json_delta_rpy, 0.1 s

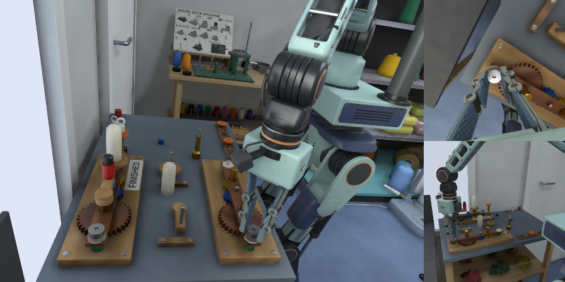R 381 447 77, 0 0 -100, 72 -69 0, 23. Base. Camera 572 824 447, -19 -87 -46, -98 14 15

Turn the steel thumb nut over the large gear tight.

{"arm": {"position": {"x": -0.6, "y": -0.1, "z": 0.0}, "rotation": {"roll": 0.0, "pitch": 0.0, "yaw": -12.0}, "grip": 0.09}}
